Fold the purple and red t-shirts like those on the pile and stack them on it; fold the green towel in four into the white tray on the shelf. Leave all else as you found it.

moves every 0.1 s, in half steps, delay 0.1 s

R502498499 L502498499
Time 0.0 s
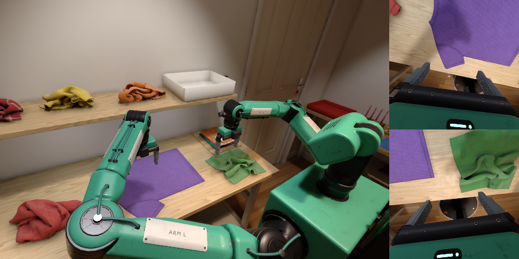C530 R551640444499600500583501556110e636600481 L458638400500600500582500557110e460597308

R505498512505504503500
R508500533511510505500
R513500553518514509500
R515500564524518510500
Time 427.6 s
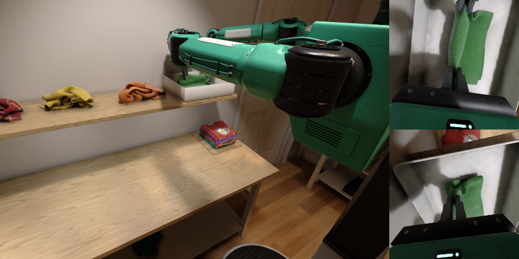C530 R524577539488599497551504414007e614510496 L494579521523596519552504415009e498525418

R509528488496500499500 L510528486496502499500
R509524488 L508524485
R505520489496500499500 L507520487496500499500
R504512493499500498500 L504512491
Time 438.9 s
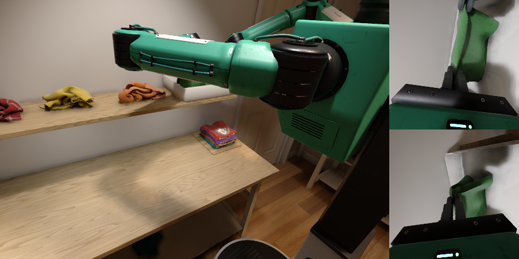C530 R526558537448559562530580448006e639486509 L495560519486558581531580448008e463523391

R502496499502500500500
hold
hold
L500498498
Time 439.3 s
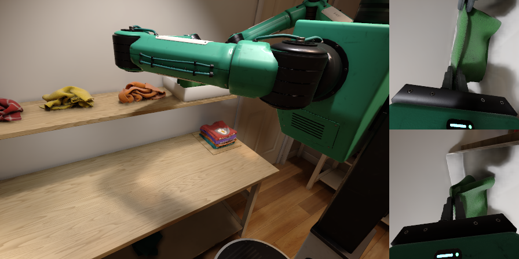C530 R526558537448558562530581449006e639486509 L496560519485557581531581449008e463524391

L500498498501500502500
R500498498
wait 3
R497494505502500500500 L499494506502500500500
R492492515 L492492515
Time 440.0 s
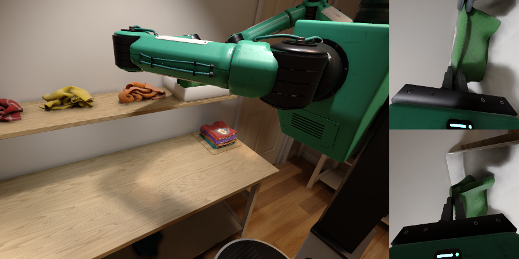C530 R526558537448558562530581449006e639486509 L495560519485556581530581449008e463524391

R488492522 L488490522504500501500
R485494525503500503500 L485492525
R485496527 L485496527503500503500
R485500527503500503500e480510499 L485500527503500503500
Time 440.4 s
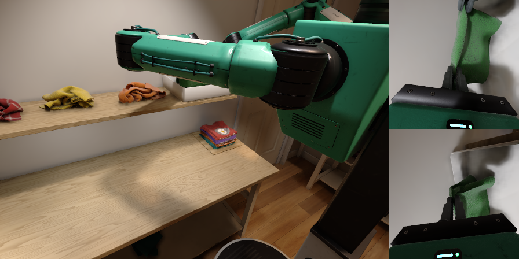C530 R522557543448557563530582451006e637488509 L492558524485555582530581450008e465524394

R488506524e477514500 L488508522503500503500
R490512514504500501500 L492514515506500501500
R500516498 L500516498
R511516482 L508516484
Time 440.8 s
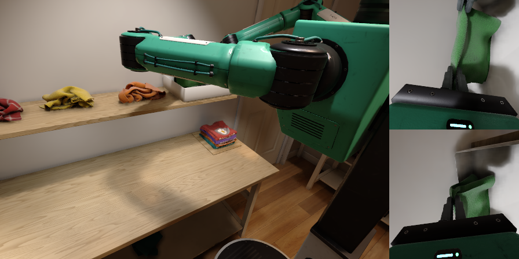C530 R520558547447556564529583452006e634489509 L490560529484554583529583452008e466525396

R517514473 L515514473500500502500
R520512470 L518512470
R520512472498500500500 L518510470498500500500
R518512471 L518512471
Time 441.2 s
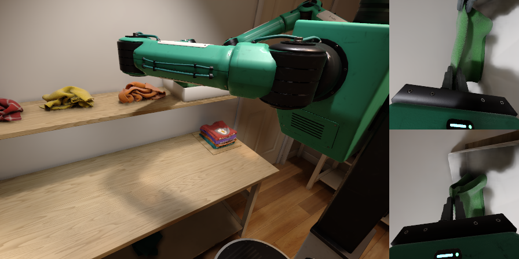C530 R522562543447556564529583452006e636491510 L492564524484554583528583452008e465528393

R518512471496500499500e500500500 L518512471497500497500e496500493
R518514471497500497500 L518514471497500497500
R518512470495500497500 L518512471495500497500
R518514470493500496500 L518514470493500496500
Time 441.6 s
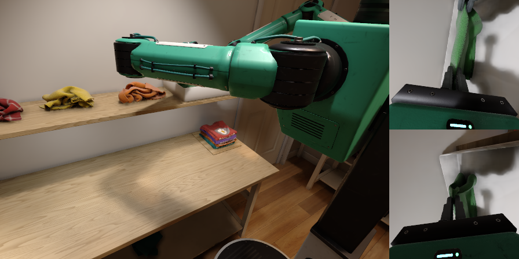C530 R526565537448558563530581450006e637490511 L496567519485556582530581450008e463528391

R518514471491500494500 L518514470491500496500
R520516472487500493500 L518516471487500493500
R517516473487500493500 L517516473487500493500
R514512479489500493500 L514514479487500493500
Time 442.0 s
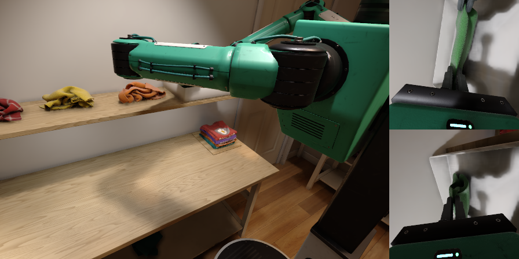C530 R529569531450564559533576445006e639490511 L499570513487561578533577445008e463528389

R508508485493500494500 L510508486
hold
L501498496498500500500
L500498498
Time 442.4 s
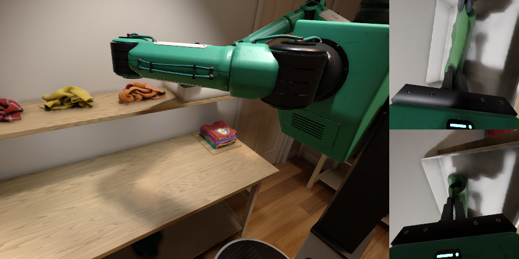C530 R531571529453569555536572441006e639490511 L501572510489566575536573441008e462528388

hold
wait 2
L502498499
L500498500
R502498499
